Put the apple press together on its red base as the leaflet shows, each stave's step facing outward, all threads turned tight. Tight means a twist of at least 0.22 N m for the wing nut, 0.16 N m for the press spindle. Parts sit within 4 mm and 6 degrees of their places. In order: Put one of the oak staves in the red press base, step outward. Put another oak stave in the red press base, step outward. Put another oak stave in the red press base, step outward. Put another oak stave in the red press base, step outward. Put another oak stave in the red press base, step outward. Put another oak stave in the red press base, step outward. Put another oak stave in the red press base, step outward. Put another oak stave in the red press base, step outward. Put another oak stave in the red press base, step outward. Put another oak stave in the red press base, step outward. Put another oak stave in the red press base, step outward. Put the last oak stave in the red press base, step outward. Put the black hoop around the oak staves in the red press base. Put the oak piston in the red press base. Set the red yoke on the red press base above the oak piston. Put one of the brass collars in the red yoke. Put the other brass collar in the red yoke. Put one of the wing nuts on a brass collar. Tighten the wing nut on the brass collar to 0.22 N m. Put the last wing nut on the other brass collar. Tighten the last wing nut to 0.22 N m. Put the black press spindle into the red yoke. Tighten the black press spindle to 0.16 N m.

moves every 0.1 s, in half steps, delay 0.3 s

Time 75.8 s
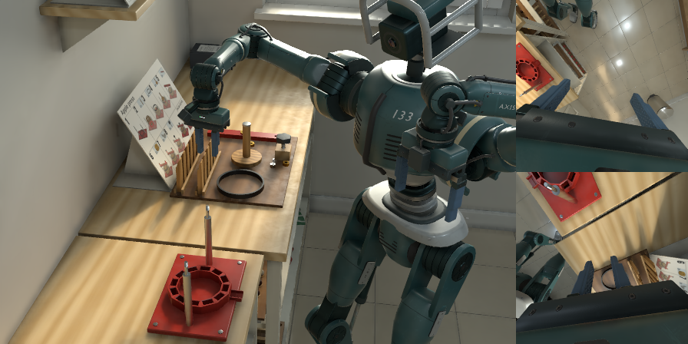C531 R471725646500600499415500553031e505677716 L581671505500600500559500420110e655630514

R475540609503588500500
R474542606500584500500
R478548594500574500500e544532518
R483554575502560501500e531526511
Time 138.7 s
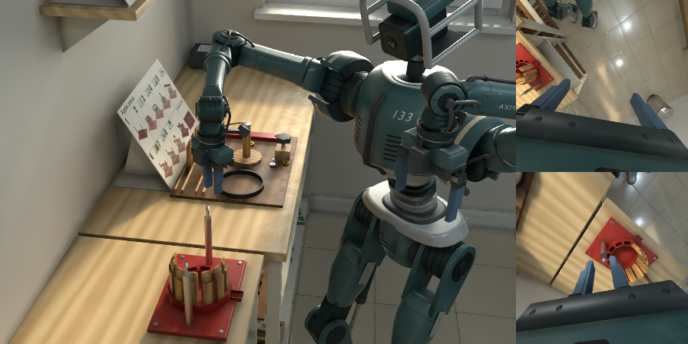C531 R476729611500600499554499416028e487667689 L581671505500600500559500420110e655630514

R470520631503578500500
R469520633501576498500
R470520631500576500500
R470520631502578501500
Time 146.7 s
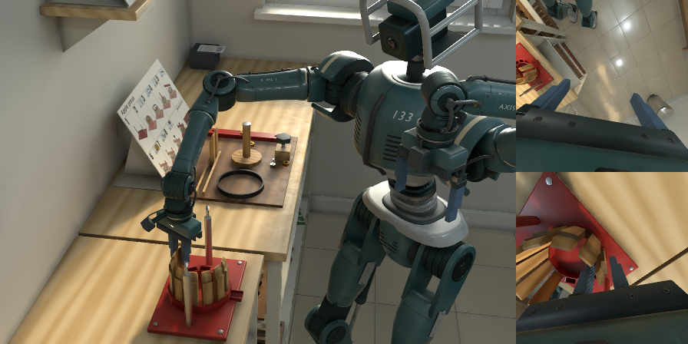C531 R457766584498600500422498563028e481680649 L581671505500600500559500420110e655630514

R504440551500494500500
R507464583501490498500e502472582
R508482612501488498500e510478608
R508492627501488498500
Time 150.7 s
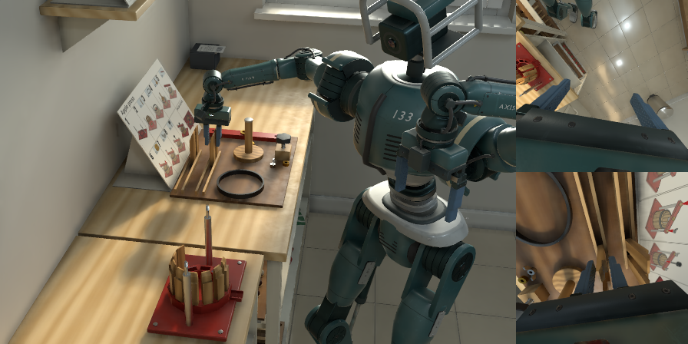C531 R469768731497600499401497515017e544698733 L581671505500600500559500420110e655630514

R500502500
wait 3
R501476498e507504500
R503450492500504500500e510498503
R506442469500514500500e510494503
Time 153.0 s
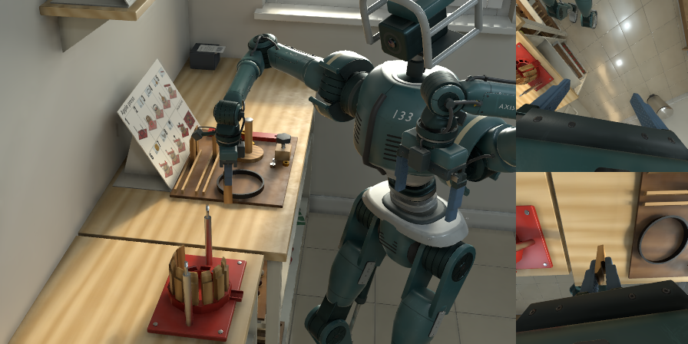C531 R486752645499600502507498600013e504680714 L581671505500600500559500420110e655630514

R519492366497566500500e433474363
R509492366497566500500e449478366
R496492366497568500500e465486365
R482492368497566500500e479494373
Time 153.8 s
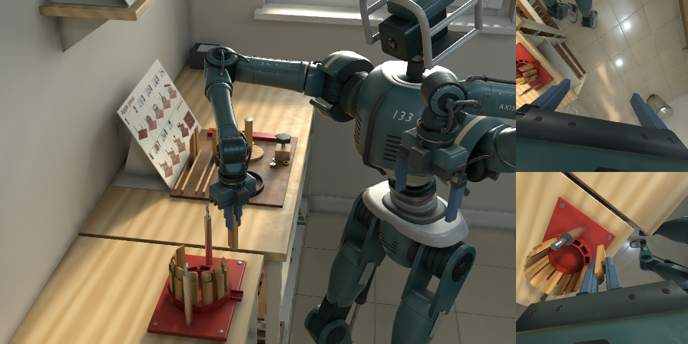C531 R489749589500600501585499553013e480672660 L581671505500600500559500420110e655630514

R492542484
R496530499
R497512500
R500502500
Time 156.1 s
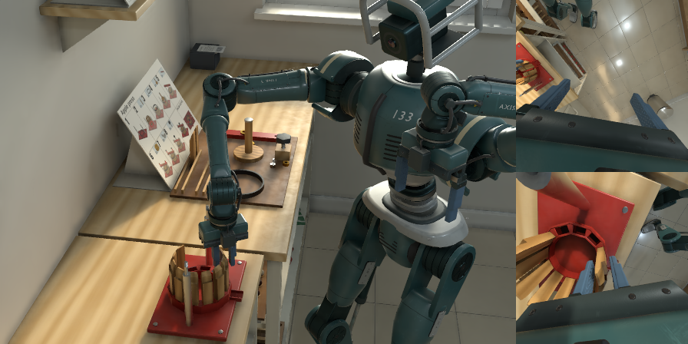C531 R485767579501600501593499536028e481682647 L581671505500600500559500420110e655630514

R500394520500486500500e499442537
R499406547498466499500e501448558
R499434577498444499503
R496468600500428497500
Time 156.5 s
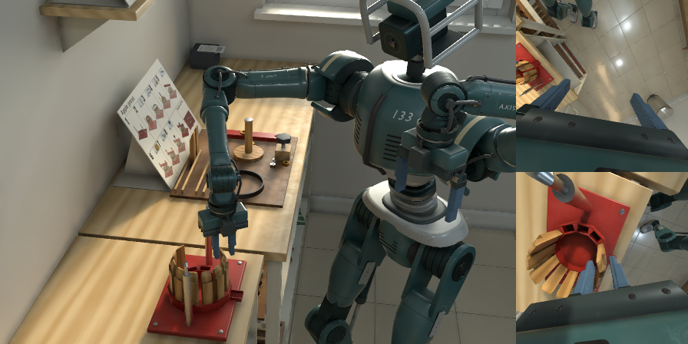C531 R485753580500600500592499539028e480673652 L581671505500600500559500420110e655630514

R497488613500420497500
R496500618498416496500
R497504619498414496500
R497504619501414496500
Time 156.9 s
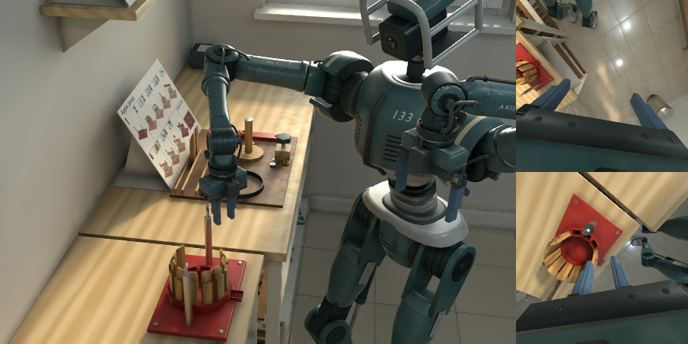C531 R485741597501600499568500574031e482670673 L581671505500600500559500420110e655630514

R497504619501416496500
R496504618501416496500
R496502618502416497500
R496502618502414497500
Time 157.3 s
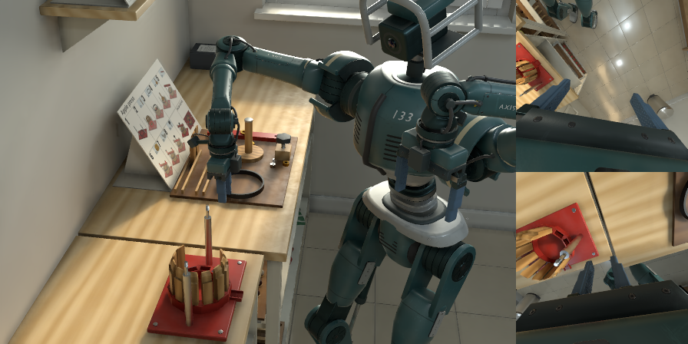C531 R484741622504600500512500599031e491675698 L581671505500600500559500420110e655630514

R496502618502414497500
R497504619502414497500
R497502619502414497500e593530563
R495502619504416498500e594534554
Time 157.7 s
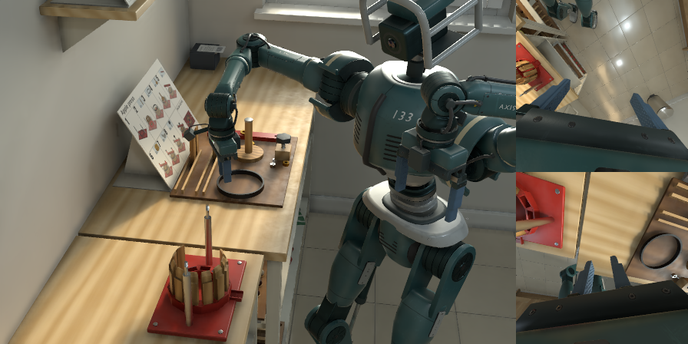C531 R484742647505600503452500588031e507680718 L581671505500600500559500420110e655630514

R493504618504416498500e591534542
R495504619506414499500
R494502616506414499500
R491502617506414499500e584510522
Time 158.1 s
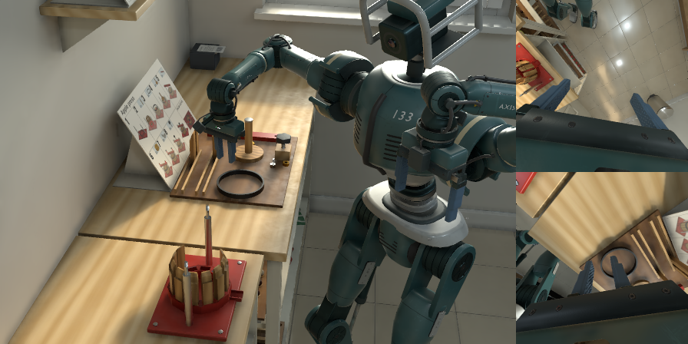C531 R483743672503600508410500544031e528687730 L581671505500600500559500420110e655630514

R484502613506414499500e572506515
R471502607504414501500e556500510
R459502600504414501500e534496506
R444502590504414501500e504496501
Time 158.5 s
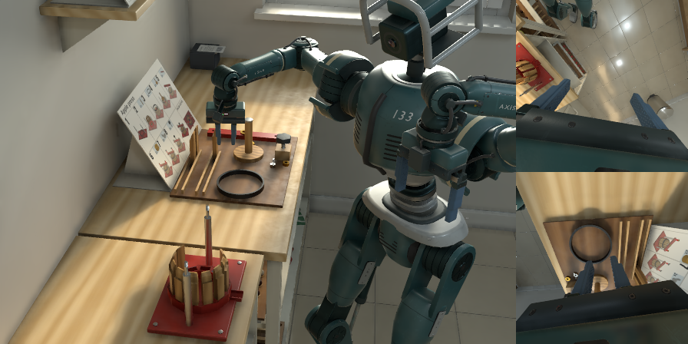C531 R482743697498599511401500483031e546690734 L581671505500600500559500420110e655630514

R430502582503416502500e481494498
R417502575502416504500e465492496
R412504569502418504500e450492492
R423516554502430504500e447498490
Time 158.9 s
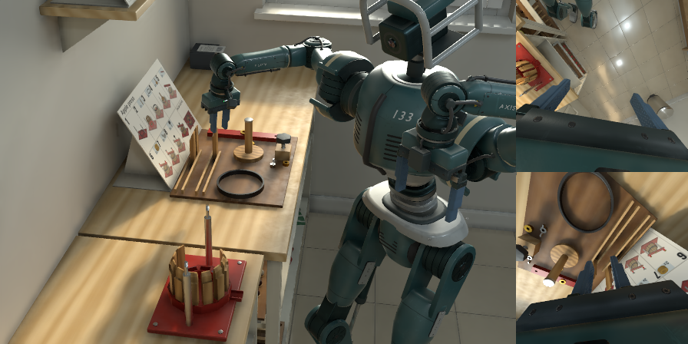C531 R472744718490599510430500429031e548689735 L581671505500600500559500420110e655630514

R441528541502448504500
R466540522503470502500
R485542506502486501500
R496530499
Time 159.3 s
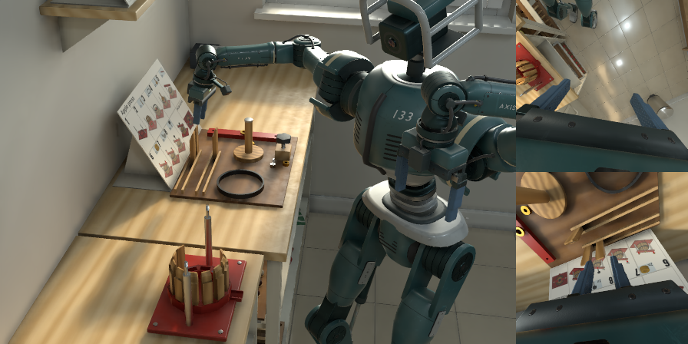C531 R456746732484599503476500403031e538688733 L581671505500600500559500420110e655630514

R498514499
hold
hold
hold
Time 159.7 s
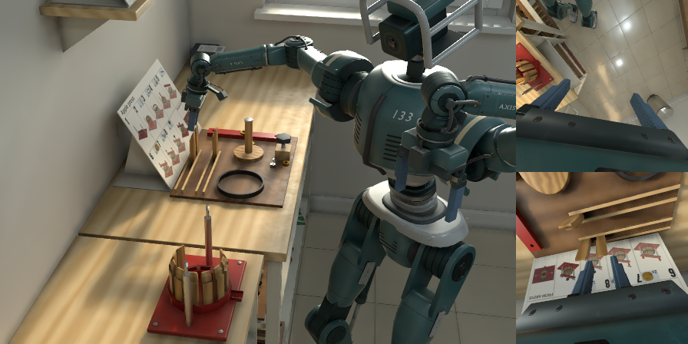C531 R453753734484599503486500401031e536688733 L581671505500600500559500420110e655630514

R496522499497502500500
R492544501494502498500
R493550502496502499500e482508494
R497544500499502502469e488512496
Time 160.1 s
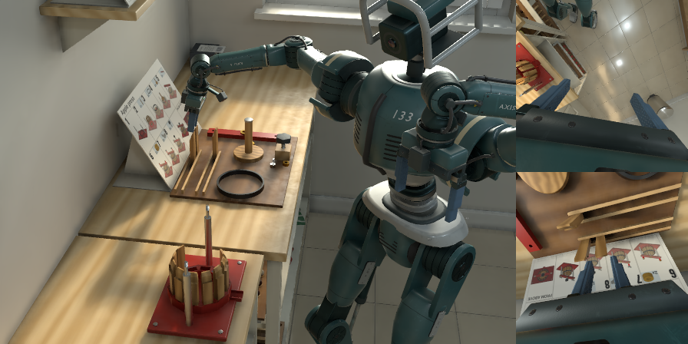C531 R453755734483599502485499401031e535688732 L581671505500600500559500420110e655630514

R500530500
R500514500500500500500
hold
hold
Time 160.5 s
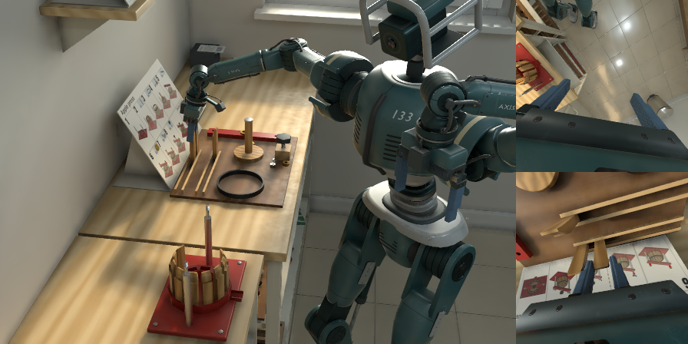C531 R452764734483599500484498401024e533689731 L581671505500600500559500419110e655630514

hold
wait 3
R501480498
R500454493498502499500
R497444470500508500500
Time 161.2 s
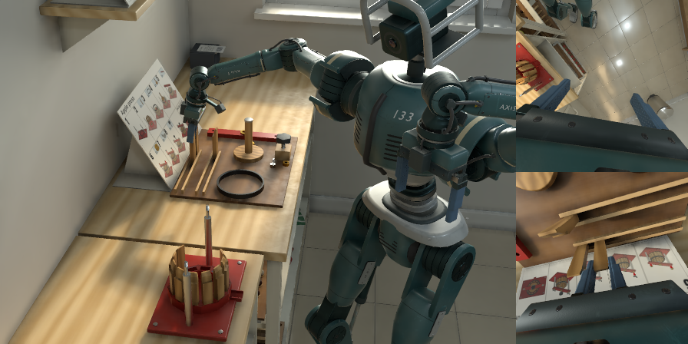C531 R452764734484599501484498401023e532689731 L581671505500600500559500420110e655630514

R498452443500516500500
R496470409500526500500e490496497
R495484385500534500500e472496491
R493490371500536500500e457492484
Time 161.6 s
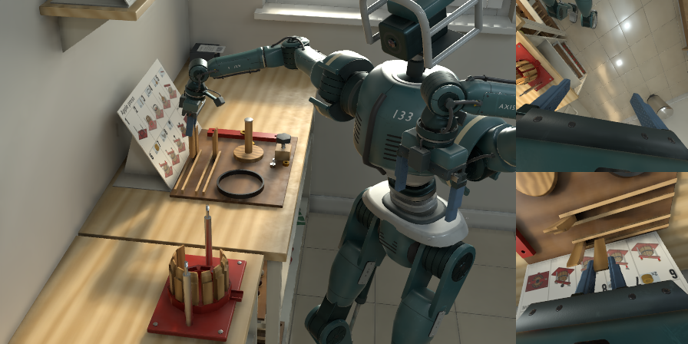C531 R451754728484599501478498402023e534687732 L581671505500600500559500420110e655630514

R494492370500538500500e446488479
R494492370500538500500e436486471
R494492370500538500500
R494492370500538500500
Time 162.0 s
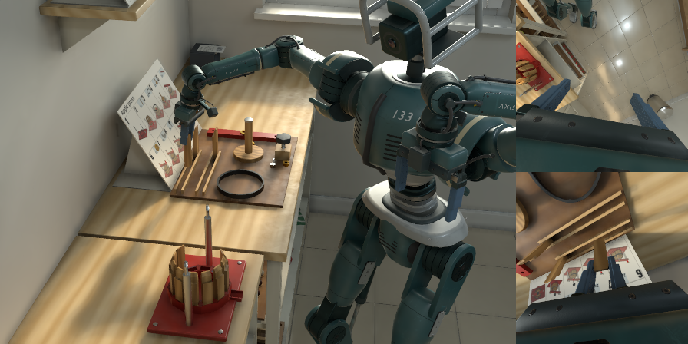C531 R450752702484599506454498411023e526686729 L581671505500600500559500420110e655630514

R497494369498540499500
R495492368498540499500
R494492370500538500500
R494492370500538500500
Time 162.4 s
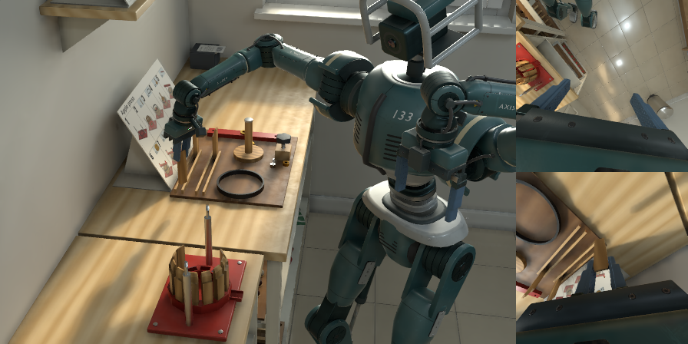C531 R449750674487599510431499427023e509681719 L581671505500600500559500420110e655630514

R495492368500538500500e428476400
R495490368500538500500e436480393
R497490369499538502500e447482389
R508492370499540502500
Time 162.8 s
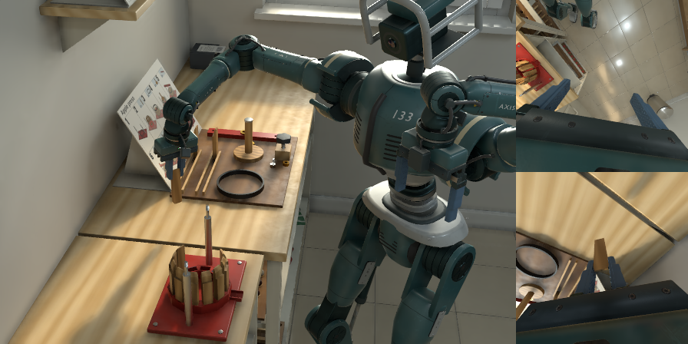C531 R447748646491599514414499449023e492676700 L581671505500600500559500420110e655630514

R520492372499540502500
R542492379498540499500
R563492387498540499500
R581492398500540500500
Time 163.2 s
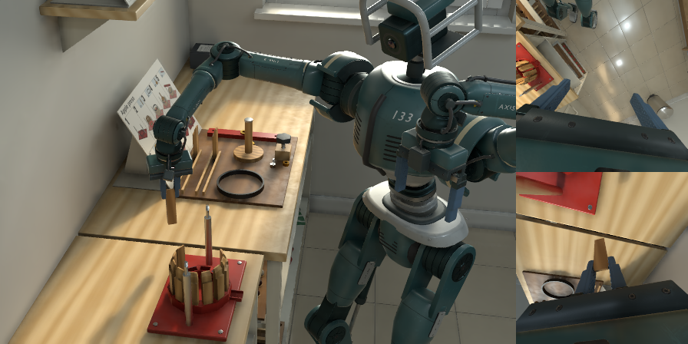C531 R449746619495599516403499476023e482674676 L581671505500600500559500420110e654630514

R588496411500538500500
R576510430500530500500e501496440
R556524450500522500500e501504453
R532538471498512499500
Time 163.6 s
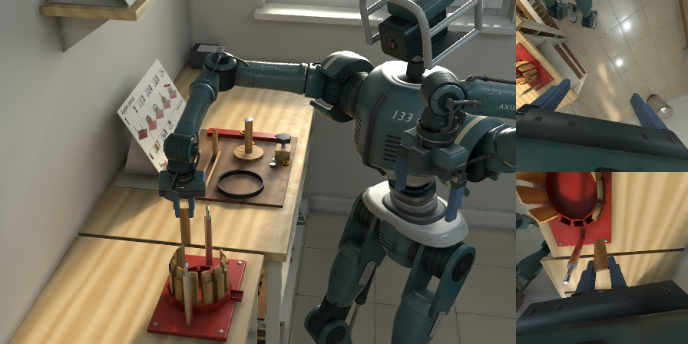C531 R464745597500599517400499505023e480674658 L581671505500600500559500420110e654630514

R513544490498506499500
R501532498
hold
R500502500
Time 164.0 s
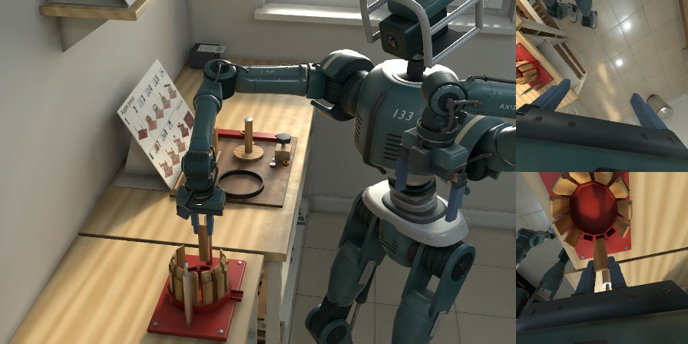C531 R472752589502599516401500516023e480676651 L581671505500600500559500420110e655630514

hold
hold
R500508503502498501500
R501516506
R501524506502500501500
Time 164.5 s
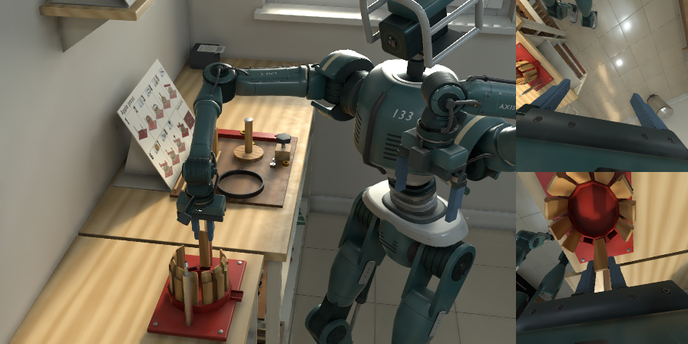C531 R472754589502599516401500516023e480677651 L581671505500600500559500420110e655630514

R500528503
R502530501
R500528500
R500520500
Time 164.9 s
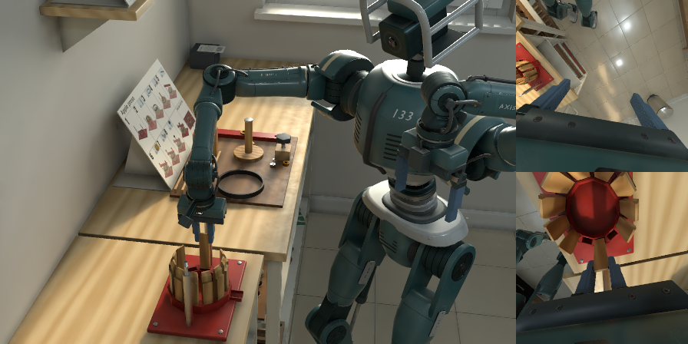C531 R472758590501598517401499515023e480679651 L581671505500600500559500420110e655630514

R500510500500500500510
R500504500500500500508
hold
hold
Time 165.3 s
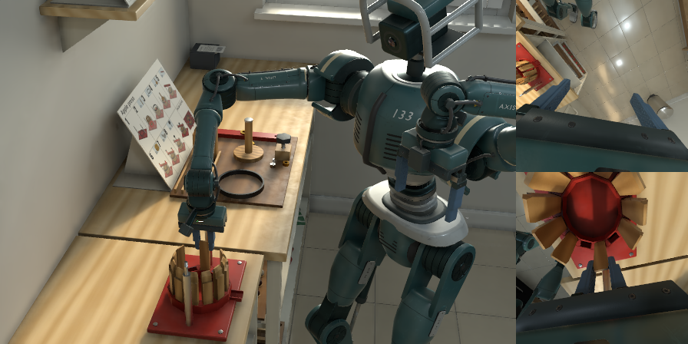C531 R472763590501598517401499515023e480681650 L581671505500600500559500420110e655630514

hold
hold
R500472500
R499442502
R500408507
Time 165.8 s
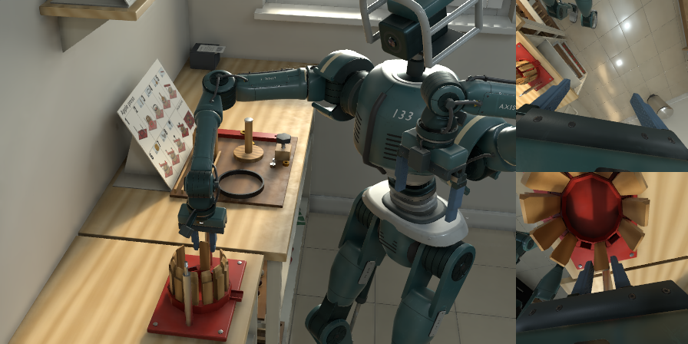C531 R472763590501598517401499515031e480682650 L581671505500600500559500420110e655630514

R501388516
R499382537500500500500e504440554
R498394562497500500500
R498422592
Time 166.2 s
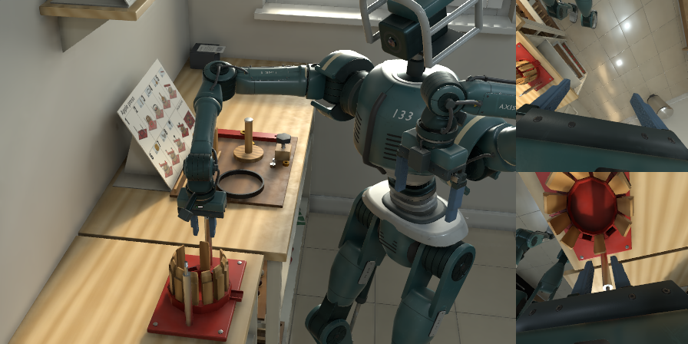C531 R472745592501599517401498515031e480673655 L581671505500600500559500420110e655630514

R497450613498500499497
R497480626498500499500
R497500629496500499500
R499514630
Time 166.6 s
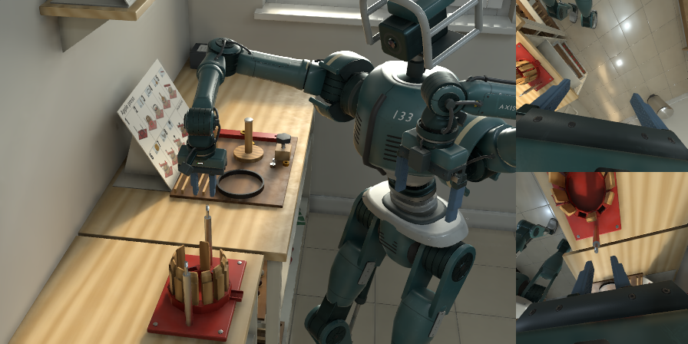C531 R472728609501599515401498515028e483666675 L581671505500600500559500419110e655630514

R497520629497500500500
R497520629497500500500
R497520629497500500500
R497520629497500500500
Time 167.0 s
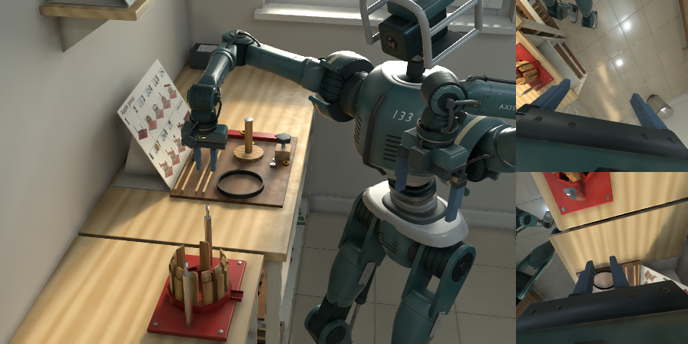C531 R472729637500599512401499515028e494673702 L581671505500600500559500420110e655630514

R497520629496500499500
R498518627e596542566
R498520627498502499500e591546549
R497520626497502500500e588540540
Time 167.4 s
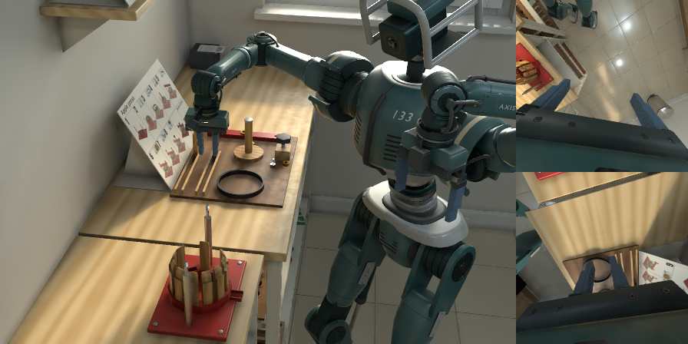C531 R471734664500600508401499515028e513682722 L581671505500600500559500420110e655630514

R496520628497500500500e584532532
R497520629497500500500
R496518628497500500500
R497518629497500500500e550514510
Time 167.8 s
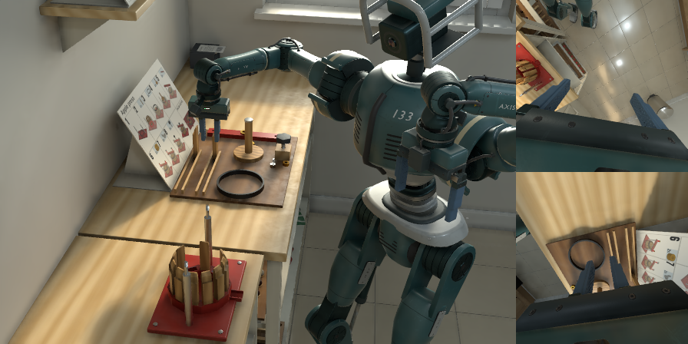C531 R471738691500600505401500516028e532690731 L581671505500600500559500420110e655630514

R497518629497500500500e542514507
R497518626497500500500e528510503
R496520620497500500500e516502502
R496530600e504500501
